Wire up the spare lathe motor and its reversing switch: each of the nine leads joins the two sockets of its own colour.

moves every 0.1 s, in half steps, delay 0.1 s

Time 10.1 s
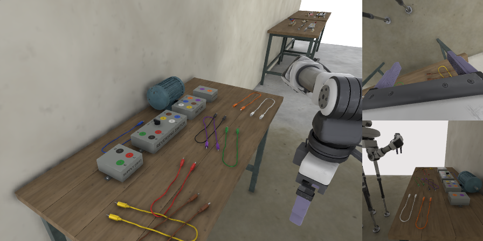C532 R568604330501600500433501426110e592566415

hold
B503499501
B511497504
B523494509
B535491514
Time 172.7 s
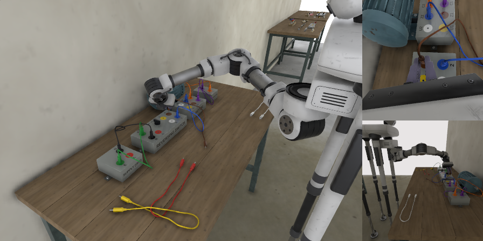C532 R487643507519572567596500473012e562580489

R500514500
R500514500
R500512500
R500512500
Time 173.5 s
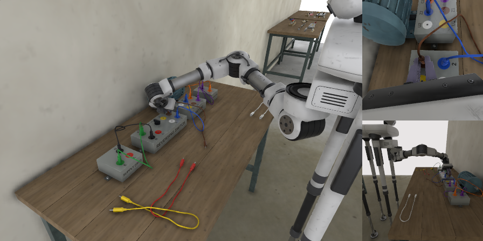C532 R488648507519571568596501473012e561582489

R498532501
R498532501
R498532501
hold
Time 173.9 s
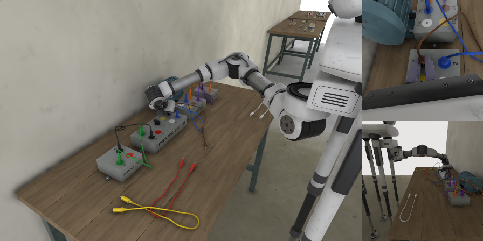C532 R488650507519570569596501472012e560584489

R500522500
R500512500494498501500
R500504500
R500498500
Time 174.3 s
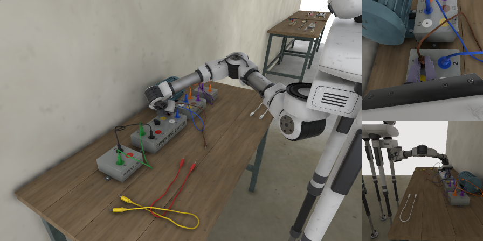C532 R488650507519570569596501473012e561583489

R499496498
hold
R499496498
hold
R500500500
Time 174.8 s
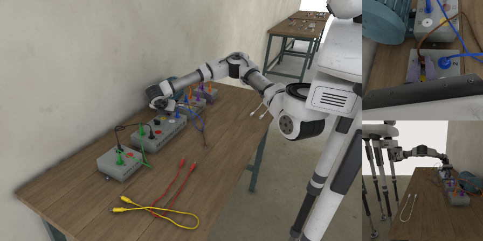C532 R488650507518571568596501473012e561583489

hold
hold
hold
R500500500500500500512
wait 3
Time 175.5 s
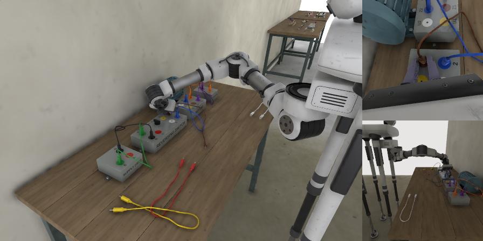C532 R488649507518571568596501473024e561583489

R499498498
R498488488
R494476476
R493468467
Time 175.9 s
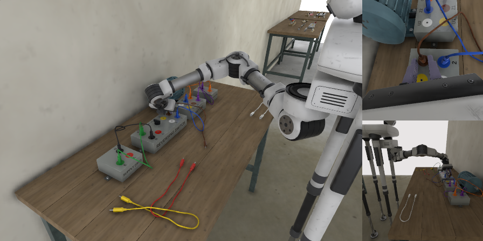C532 R487648505518571568596501473024e561582489

R497466465498500501500
R501468465490498503500
R507472467478496505500
R516476463470494508500
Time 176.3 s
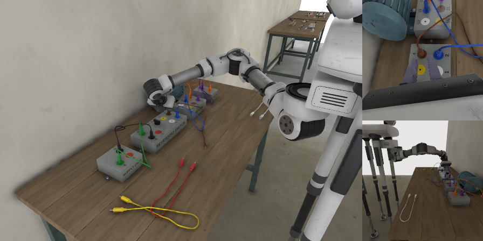C532 R487641498517575565597501474024e561579488

R526478460465492508506
R534486458464492509500
R539492460464492509500
R542498460464492506500
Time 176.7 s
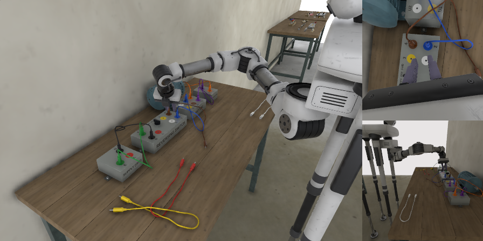C532 R492637490509589545598501479024e571578492

R545500461464492506500
R546506463462492505500
R548508466462492505500
R546512467463494504500
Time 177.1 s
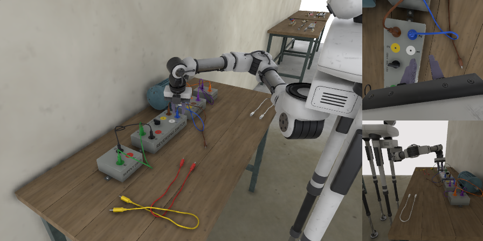C532 R502638482503598520599501485030e585583496

R546514467463494504500
R546516467463492504500
R547518469463492504500
R545522470463492503500
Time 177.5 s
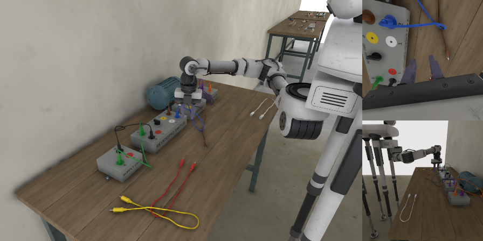C532 R511641475499600494599501490030e598592498

R543524471463492503500
R543526471463492503500
R544528473464492502500
R541532475463492500500e537572488
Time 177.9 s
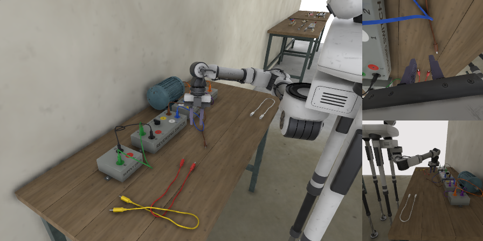C532 R521645468498595468600501495030e610605498

R539536476463492500500e535574485
R534542479463494500500
R527544483466494501500
R518542488474494499500
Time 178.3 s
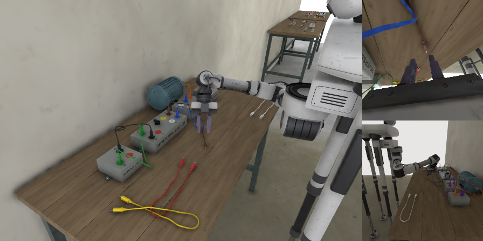C532 R528653464499583444600500499030e618619495

R510536494483496498500
R503522498
hold
hold
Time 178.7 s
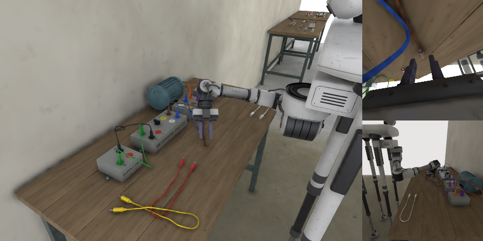C532 R530659462501577436600500502030e619627493

R498510492500500500491
R499520487501502502500
R499524487
R499522494
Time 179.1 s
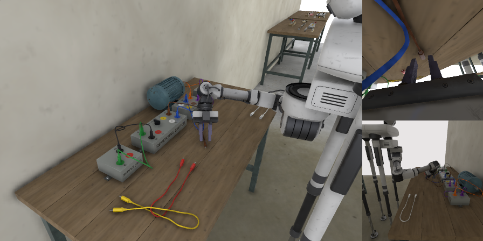C532 R530663460500577436600501501021e620629492

R499516498
R500510500
hold
hold
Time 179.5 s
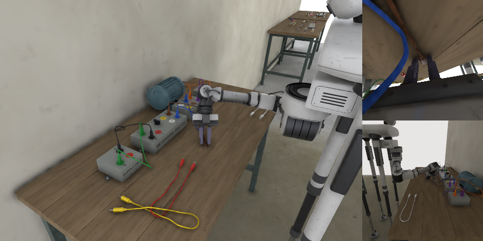C532 R530665460500577436600501501021e620630492

R500500500500500500479
hold
hold
hold
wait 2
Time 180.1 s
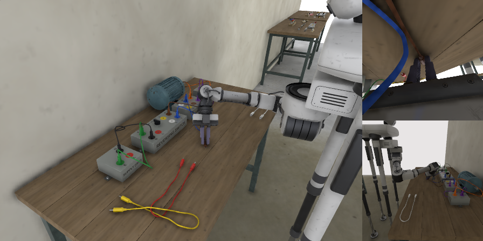C532 R530665460500577436600501501012e620630492

R501496502
R505480504
R509460509502500499500
R518452520512496500500
R530454534521492500500
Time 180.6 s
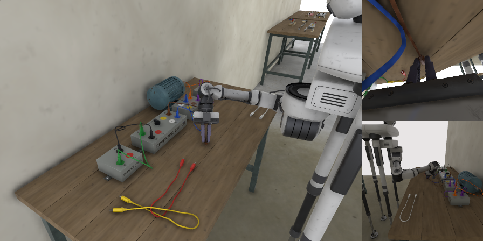C532 R531661461500577437600500501012e621627492

R542462550531490501500e535426506
R551470559535488501500e544414501
R555478566538488502500
R551480570536488503500e548432487
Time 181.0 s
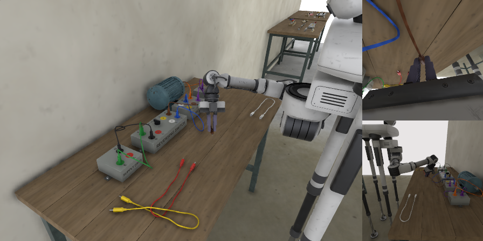C532 R539653470503588453600501508012e627613493

R539474574536488503500e542420486
R529466576537488505500e529426486
R510456572537488505500
R496450571536490507500
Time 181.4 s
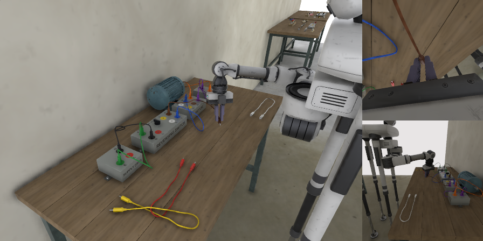C532 R547647486503597478599500517012e636599491

R482444567536490507500
R473442563534490508500
R466440558534488508500
R462442555535488510500
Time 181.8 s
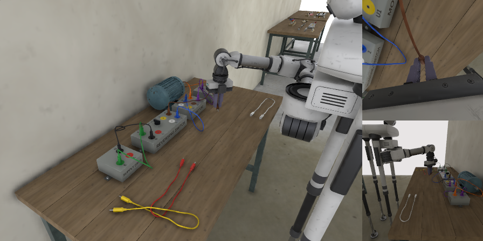C532 R545636500499600503597500524012e635589490

R460444556536488512500
R460446559536488512500
R456450561535488513500
R454458565535490513500
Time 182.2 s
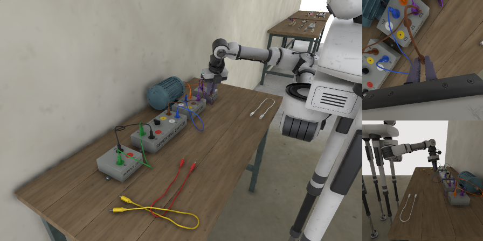C532 R536624512490596528594500533012e632583490

R453470568535490513500
R452486570536488514500
R456514566534488515500
R463544557534490515500
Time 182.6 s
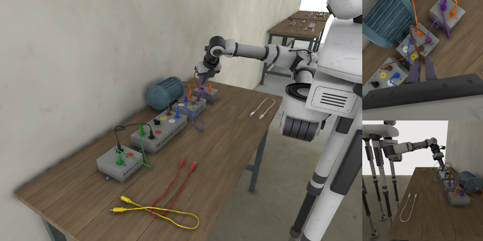C532 R526618526479585549591500541012e629581491

R472564541532490516500
R481574524529490516500
R491576512521492513500
R494574506514496508500
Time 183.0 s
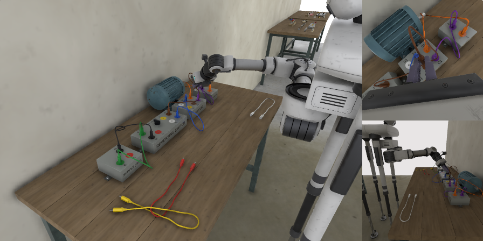C532 R520629535466569564588499548012e631591492

R497564504
R500552500
R500530500
hold
